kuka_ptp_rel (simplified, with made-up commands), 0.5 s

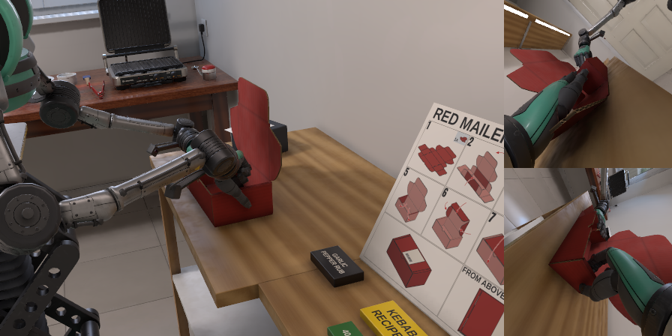R joints 10 30 -18 102 68 -58 -88, 475 -122 49, 50 14 -85, -4 99 14, 22, tips 15 29 124, 24 66 126, 6 65 125, -10 40 66, -21 39 59. L joints 21 24 -18 58 111 -75 -114, 464 127 -12, 19 -63 -75, -2 76 -65, 30, tips 56 -104 74, 27 -144 96, 4 -153 102, -17 -145 98, -40 -124 84. Torso joints 305. Base. Camera 199 -1184 543, 25 90 -36, 95 -30 -8

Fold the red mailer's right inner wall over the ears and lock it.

R: PTP_REL {A1 1.64, A2 0.19, A3 -3.99, A4 1.76, A5 -10.15, A6 -1.13, A7 5.61}
R: GRIP(22.1)
R: SET_thumb({thumb_x -0.3, thumb_y -1.8, thumb_z 0.1})
R: SET_middle({middle_x 0.2, middle_y 1.1, middle_z 0.2})
L: PTP_REL {A1 -0.05, A2 0.01, A3 -0.01, A4 0.11, A5 -0.02, A6 0.05, A7 0.05}
L: GRIP(26.9)
L: SET_index({index_x 0.0, index_y 1.1, index_z 1.1})
L: SET_ring({ring_x -1.5, ring_y -1.0, ring_z -1.1})
